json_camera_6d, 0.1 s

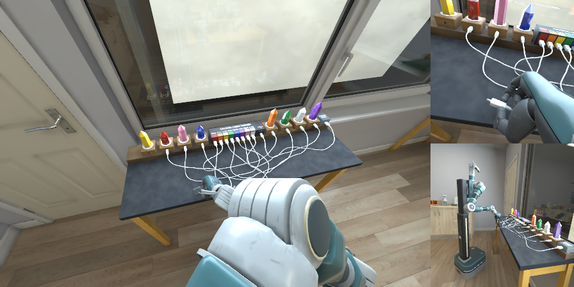R -60 216 699, -45 60 66, -3 -75 67, 1, tips 18 35 107, 19 57 108, 6 45 62, -10 42 56, -22 42 51. Base. Head -58 48. Camera 694, 0 -67 -74
{"arm": {"position": [-0.060, 0.216, 0.699], "rotation": [-0.894, -0.281, -0.350, -0.026, -0.746, 0.666], "gripper": 0.001, "thumb": [0.018, 0.035, 0.107], "index": [0.019, 0.057, 0.108], "middle": [0.006, 0.045, 0.062], "ring": [-0.010, 0.042, 0.056], "little": [-0.022, 0.042, 0.051]}, "base": [0.000, 0.000, 0.000], "head": [-1.005, 0.839]}

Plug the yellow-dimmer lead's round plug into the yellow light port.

{"arm": {"position": [-0.069, 0.182, 0.669], "rotation": [-0.863, -0.430, -0.265, 0.129, -0.696, 0.706], "gripper": 0.001, "thumb": [0.021, 0.058, 0.091], "index": [0.024, 0.035, 0.091], "middle": [0.006, 0.045, 0.062], "ring": [-0.011, 0.042, 0.056], "little": [-0.021, 0.041, 0.051]}, "base": [0.000, 0.000, 0.000], "head": [-1.004, 0.838]}
